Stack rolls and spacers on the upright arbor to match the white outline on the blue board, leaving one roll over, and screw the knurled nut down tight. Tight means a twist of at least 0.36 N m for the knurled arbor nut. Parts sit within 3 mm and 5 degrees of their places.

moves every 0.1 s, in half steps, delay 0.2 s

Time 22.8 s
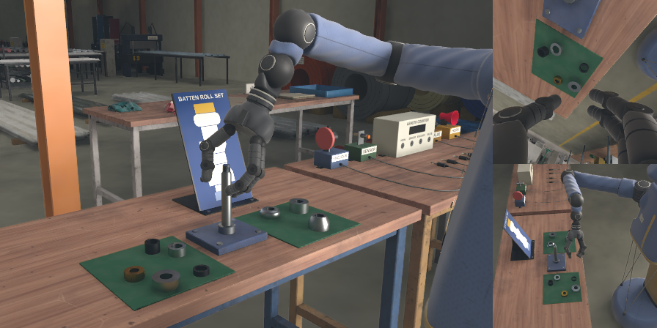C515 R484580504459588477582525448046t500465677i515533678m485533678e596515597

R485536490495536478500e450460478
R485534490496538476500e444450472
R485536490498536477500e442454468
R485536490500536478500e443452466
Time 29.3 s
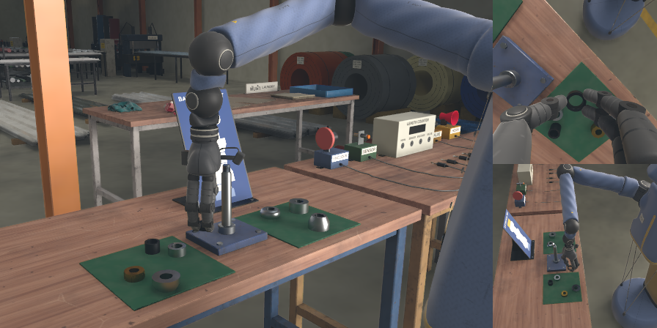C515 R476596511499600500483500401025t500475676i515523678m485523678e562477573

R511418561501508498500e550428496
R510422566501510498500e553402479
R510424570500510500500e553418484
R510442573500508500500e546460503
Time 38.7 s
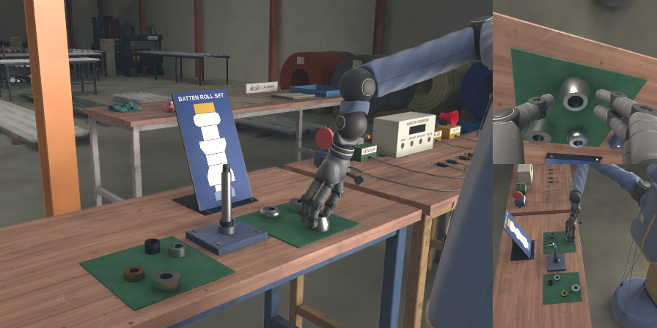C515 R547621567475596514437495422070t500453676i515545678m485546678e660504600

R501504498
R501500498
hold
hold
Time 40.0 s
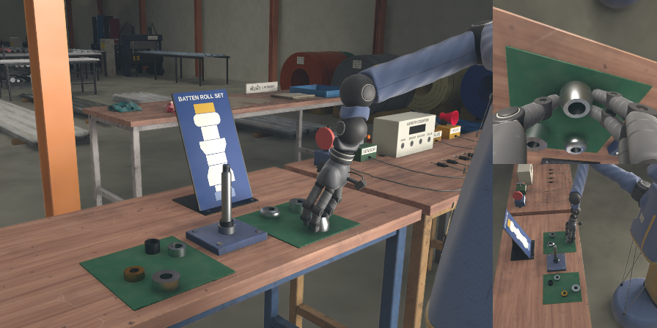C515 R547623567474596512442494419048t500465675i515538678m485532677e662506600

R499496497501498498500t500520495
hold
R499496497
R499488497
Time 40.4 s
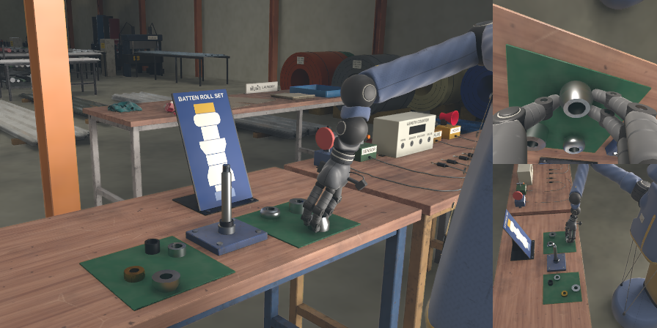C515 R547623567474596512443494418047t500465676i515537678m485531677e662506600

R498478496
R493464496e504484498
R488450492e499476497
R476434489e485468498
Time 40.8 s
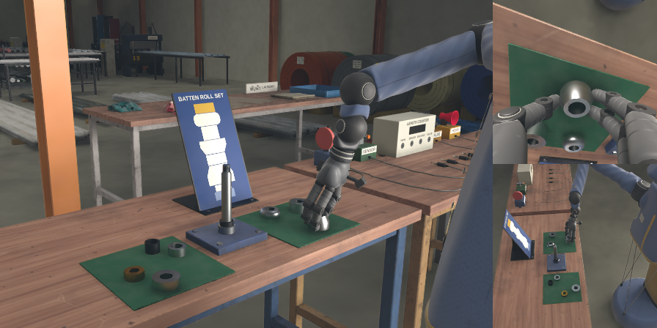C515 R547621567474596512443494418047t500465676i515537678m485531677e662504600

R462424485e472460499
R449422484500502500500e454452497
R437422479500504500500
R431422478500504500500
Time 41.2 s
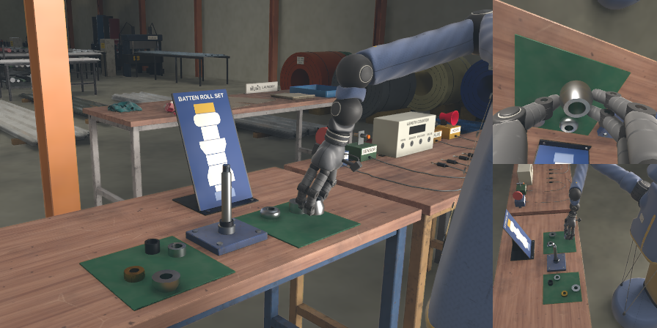C515 R540607565474596512443494418047t500465676i515537678m485531677e654495599

R428426475500504500500
R428428475
R423428475502502501500e427450484
R423430475502504501500e428450483
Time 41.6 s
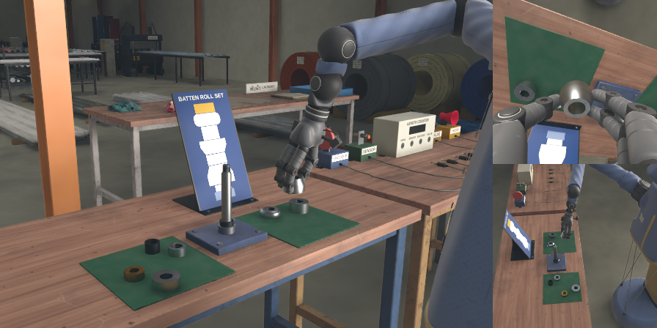C515 R525591561474596512440494420047t500465676i515537678m485531677e637483598

R425432473500504500500e432454480
R423436475e431460478
R422442474500502500500e431462475
R428456476e436446466
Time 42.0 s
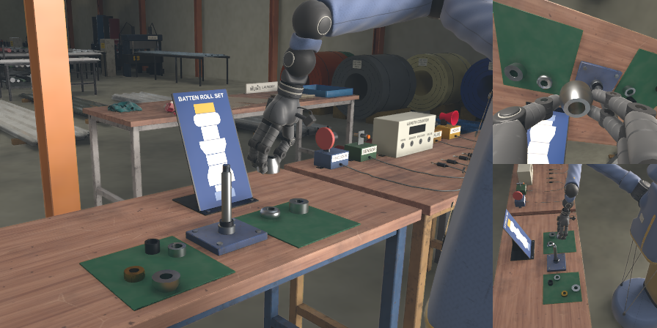C515 R508577556475596513438495421047t500465676i515537678m485531677e620472593

R432470476502502501500e440450467
R446480480501502503500e453476477
R459492486e465494487
R472494492e475502494
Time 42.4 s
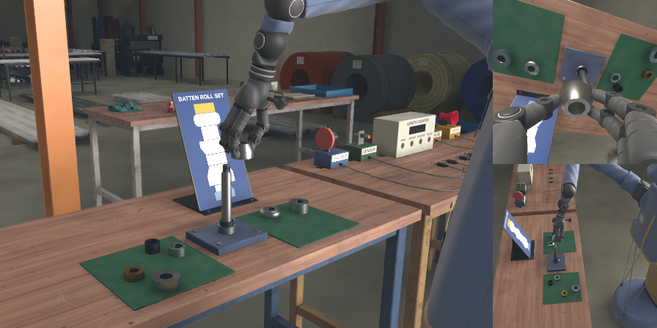C515 R492569551475596514437495422047t500465676i515537678m485531677e606462585

R481494493
R489494491
R497496493
hold
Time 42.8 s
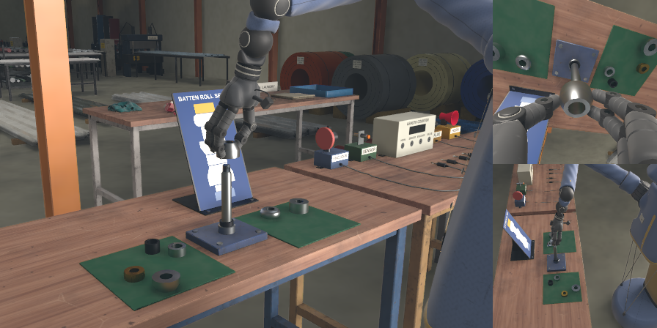C515 R486569549475596513437494422047t500465676i515537678m485531677e601461584

hold
R501502498
R501512498
R501520498
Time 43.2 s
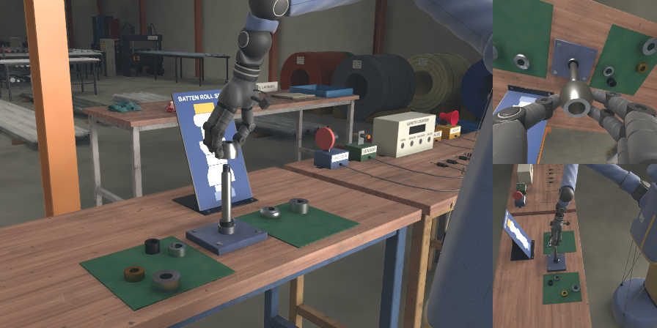C515 R485569549474596513437494422047t500465676i515537678m485531677e601462584

R501522498
R500522496
R500522496
R500524496
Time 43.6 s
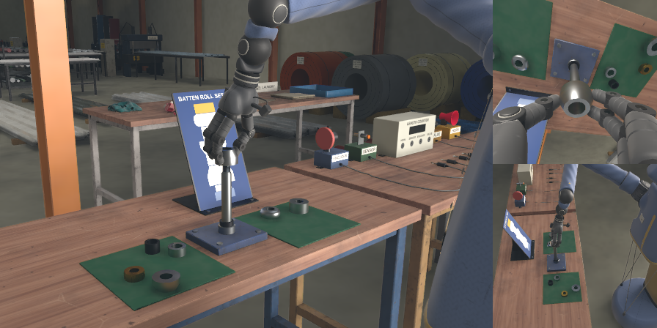C515 R486575550475596513437494422047t500465676i515537678m485531677e600465586

R502526497e496518507
R502534497e493522507
R502546497501500503500e492530509
R502554497504500505500e492536512
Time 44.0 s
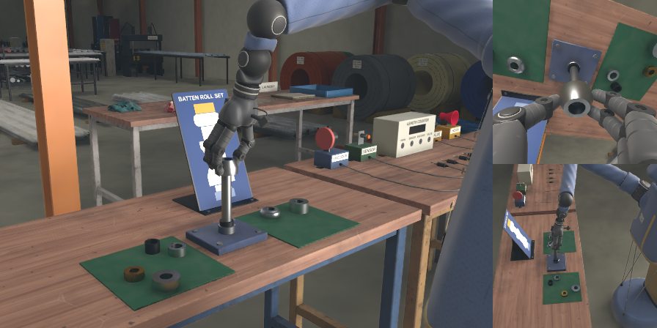C515 R486582549474596514437494422047t500465676i515537678m485531677e598469587

R502558497506500509500e492538512
R502560494508500510500
R503560495510500511500
R502554497506500509500
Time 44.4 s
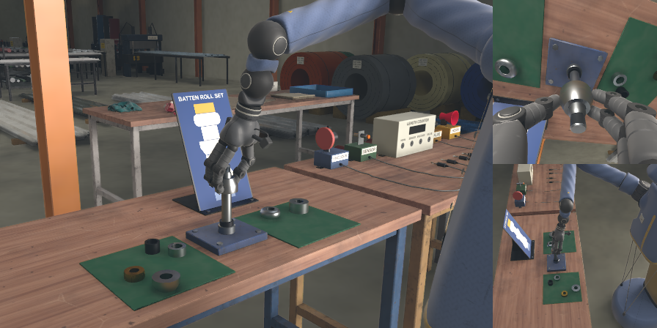C515 R486595549470594517437494422046t500465676i515537678m485531677e595476589

R502546497504500505500
R502534497e492524505
R500522496e495516504
R500514496e500514504
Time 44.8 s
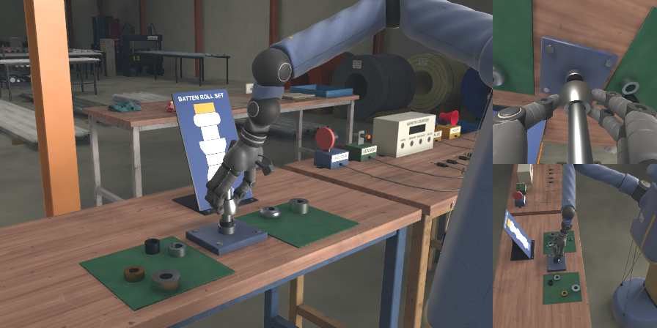C515 R486607549466592520438494422046t500465676i515537678m485531677e593483590

R502510497
Ri500481495m500489497
hold
hold
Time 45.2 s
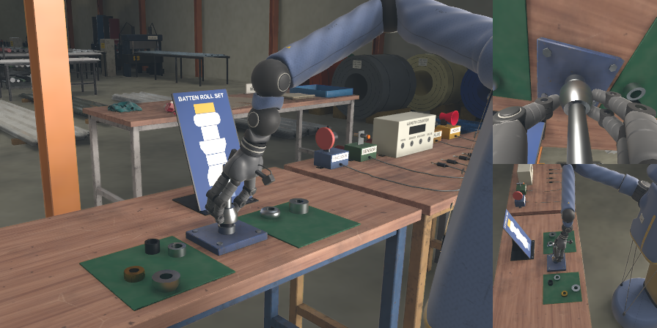C515 R486611549466592520438494422046t500465676i515537678m485531677e592485591

hold
R499498497500496500500t500510498i500490498m500494499
R499498497500492500500t500501500i500499500m500499500
R501498498502490501500t500499500i500502500m500502500
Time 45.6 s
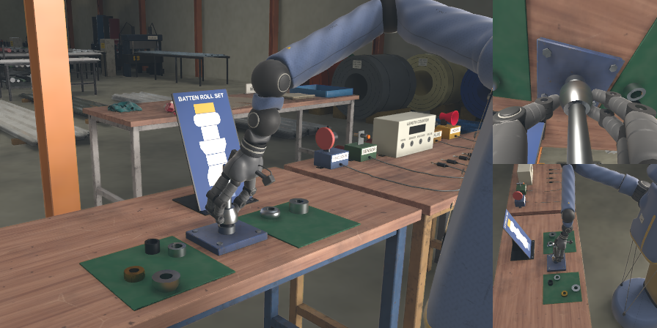C515 R486611549466592520438494421046t500465676i515537678m485531677e593485591

R501496498502492501500t500498500i500503500m500503500
R499488497t500497500i500503500m500504500
R498474496500498500500t500492500i500507500m500510500
R495456497t500490500i500508500m500512500
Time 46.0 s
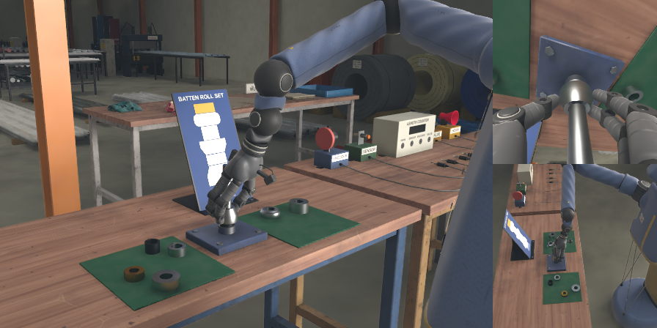C515 R486610549464592518443494418052t500462677i515540678m485534678e595486592

R487440499i500505500e505468492
R464434501e489462484
R437434502501498498500e469468478
R414462493497492493500e439488473
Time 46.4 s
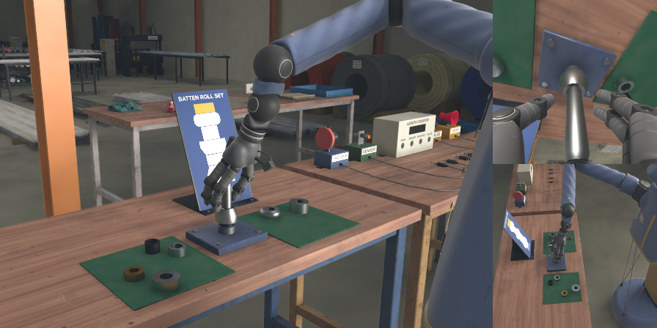C515 R482599550464592518443494418070t500453677i515546678m485545678e595479589

R404492479496488491500e416502468
R418526457496486488500e408516465
R442548435495486490500e413532469
R464560423495486492500e425538473
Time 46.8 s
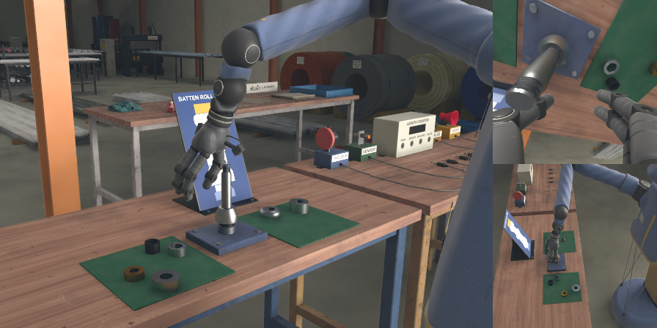C515 R463597545470594513450496414071t500453677i515546678m485545678e578477582

R481560426495486492500
R491554435497488493500
R495542447496490495500
R498528463
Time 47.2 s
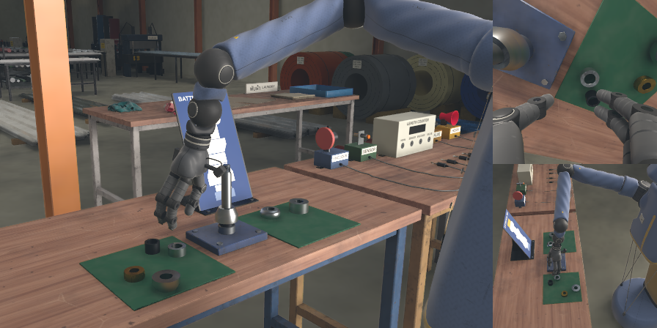C515 R457610530475597507458496409071t500453677i515546678m485545678e563484576

R501518477
R500506488500500500500
hold
hold
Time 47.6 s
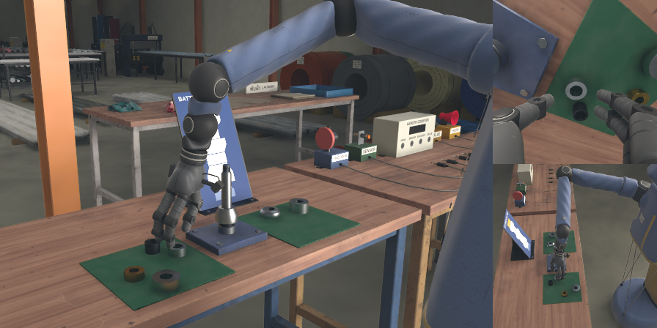C515 R457615524476597505460495408071t500453677i515546678m485545678e560488575

hold
R502506497t500505500i500495500m500495501
R500516496
R500524496t500505500i500495500e493516500
R502528497t500505500i500495500m500496500e493518500
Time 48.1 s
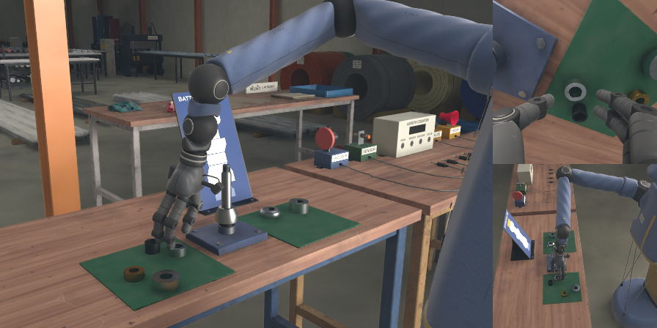C515 R457617524476597505460495408065t500456677i515543678m485542678e559489575

R502524497i500497499
R501516498i500497500
R499506497t500505499i500496499m500496499
Rt500501500i500499500m500499500
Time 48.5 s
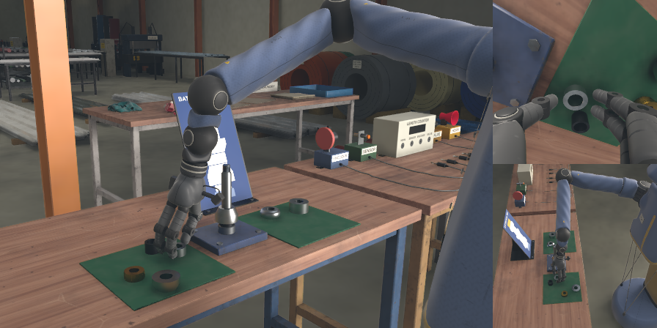C515 R457623524477597505460495408057t500460677i515539678m485539678e558492575

Rt500499500
hold
Rt500504500i500497500m500496500
R501498498500498500500t500512500i500489500m500488500
R501498498500496500500m500488500
R501498498500494500500t500510500i500489500m500489500
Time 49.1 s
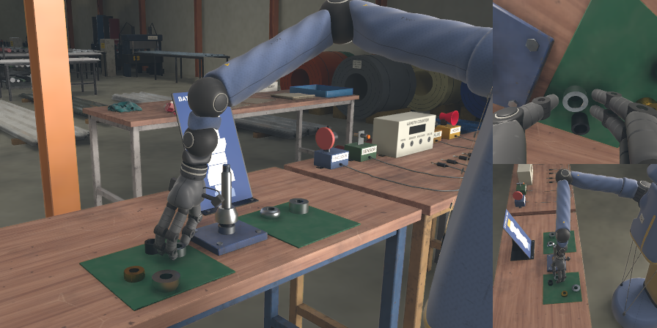C515 R457623524476597505461495408051t500463676i515537678m485536678e558492575

R499496497500494500500t500501499i500501500m500499499
R499496497500496500500t500506497i500497498m500498498
R501498498500496500500t500511495i500493497m500494497
R501498498502496501500t500510497i500493498m500494498
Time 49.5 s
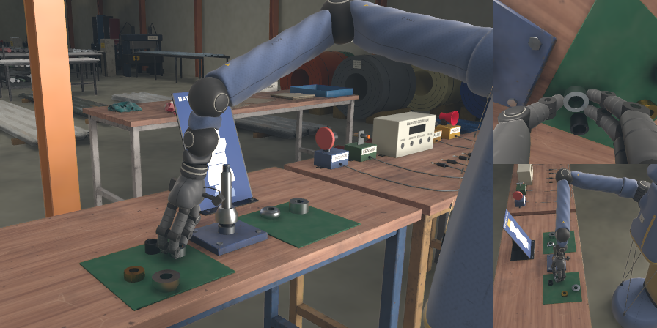C515 R457623524476597504464495407036t500470677i515530678m485528678e558492575

R501496498502496501500t500507499
R499496497500496500500i500493499
R499496497
R501488498t500508498i500492499
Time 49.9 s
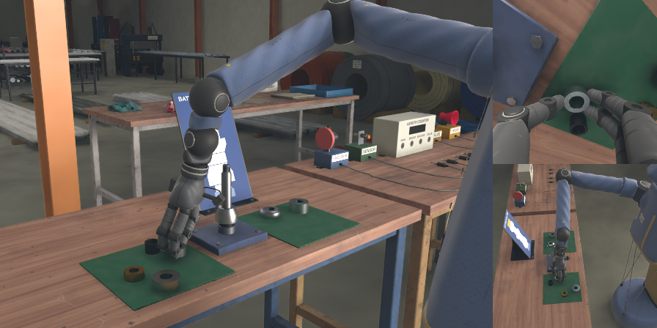C515 R457623524476597503467495406034t500472676i515530677m485527677e559492576

R501476498
R503460499
R506446502e514468500
R512428508500502500500t500509497i500491498m500494499e523456501
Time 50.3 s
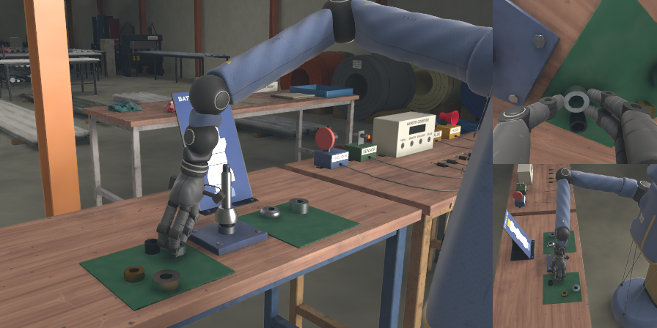C515 R457620524476597503468495405034t500472676i515529678m485527677e560490576

R517412511t500511497i500490497m500493499e535450505
R526402519500504500500t500512496i500489497m500492498e546448510
R531400527501504498500t500513496m500491498e554450513
R535400531501504498500e559450511
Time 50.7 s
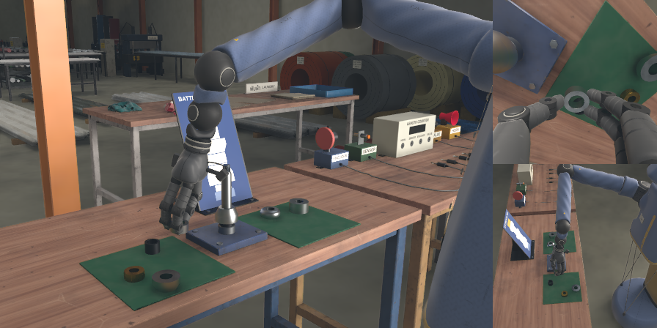C515 R460604527475597503467495406034t500472676i515529678m485527678e568478577

R540402535499504497500e565450513
R546406536498504499500e570454513
R550412541500506500500
R553434543
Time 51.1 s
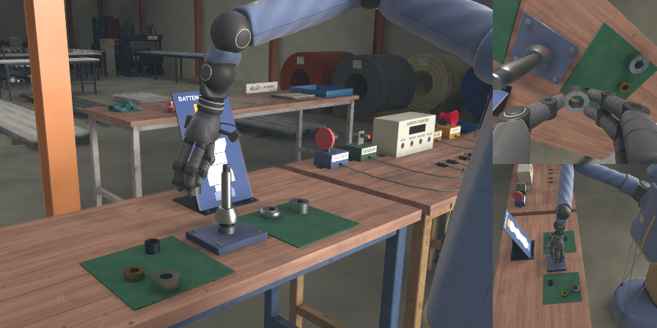C515 R469582535476597504464495407033t500472676i515529678m485526678e584466580

R553454543501504498500
R546474539
R537488528e544500513
R526494519e531500508
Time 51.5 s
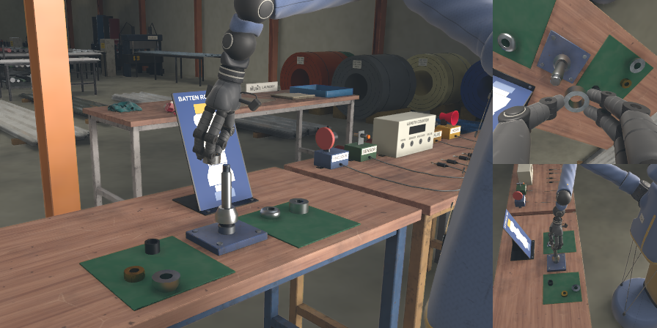C515 R480569545475597505461495408033t500472676i515529678m485526678e599463584

R519496512e521504508
R511498505e510506506
hold
hold
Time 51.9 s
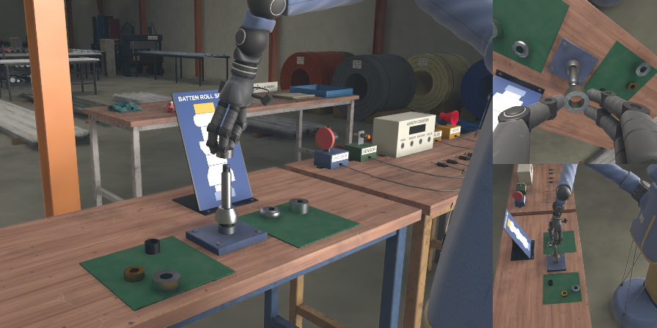C515 R485569549476597505461495408033t500472676i515529678m485526678e604463585

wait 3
R500496496
hold
R500496496
Ri500488496m500492498
hold
hold
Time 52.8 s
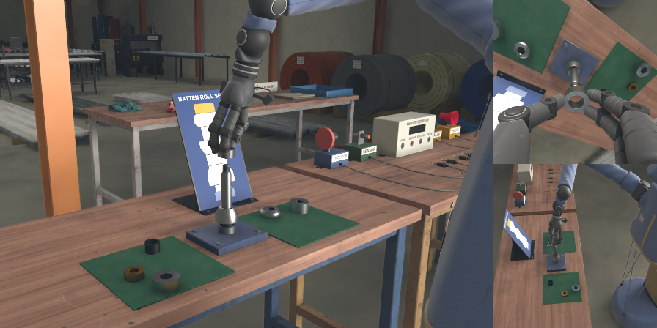C515 R486569549476597505460495408033t500472676i515529678m485526678e604463585

R499504497498500496500
R499514497496500495500
R498520499497500493500
R500522500
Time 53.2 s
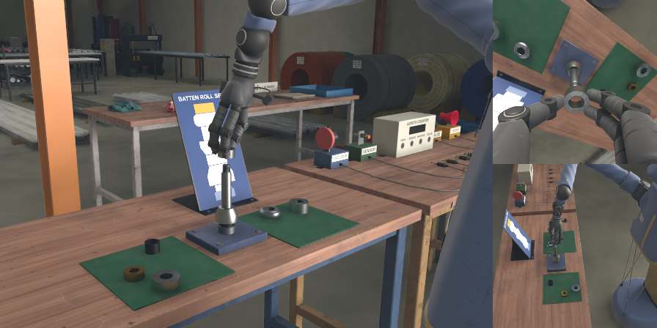C515 R486570549478597504460495408033t500472676i515529678m485526678e603464585

R499524497499500497500
R502524497
R502524497
R500526496e497514505
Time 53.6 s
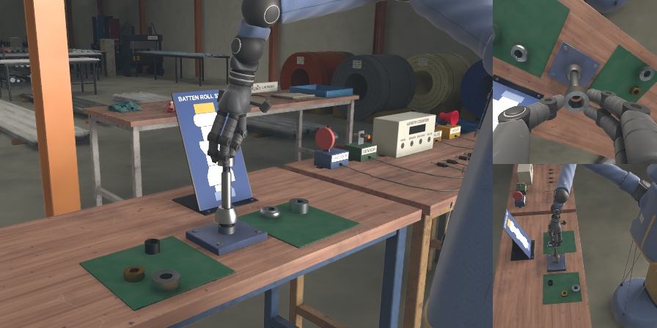C515 R485576549481598503460495408033t500472676i515529678m485526678e600467586

R500534496e494518506
R500544496e492528509
R501552498e490536512
R501556498e490538512
